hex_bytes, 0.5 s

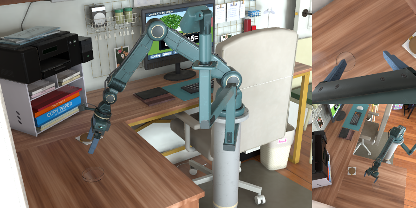R -305 755 1338, -44 89 -9, -20 -1 98, 110. Camera 851, -2 41 91, 100 5 0

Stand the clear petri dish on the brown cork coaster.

7404469568957EA6C8006
